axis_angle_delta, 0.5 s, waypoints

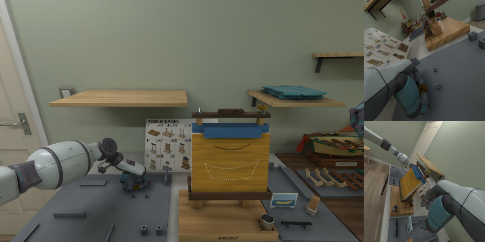R 645 -511 1206, 12 17 -98, 55 81 21, 34, tips 21 31 153, 33 85 154, 9 86 154. L 885 216 806, -1 0 -100, -27 96 0, 11, tips 24 -35 133, 26 -80 134, 9 -54 83. Base. Head 0 20. Camera 242 0 1389, 94 0 -34, 0 -100 0

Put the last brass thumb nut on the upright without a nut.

right position: 0.0 0.0 0.0; gripper: 3.4; thumb: 0.0 0.0 0.0; index: 0.0 -0.1 0.0
left position: -0.1 0.1 3.1; rotation: 0.97 0.16 -0.20 0.1; gripper: 0.8; thumb: 0.0 -0.2 -0.1; index: 0.0 0.3 -0.1; middle: 0.0 -0.1 -0.2
head: -0.1 0.1
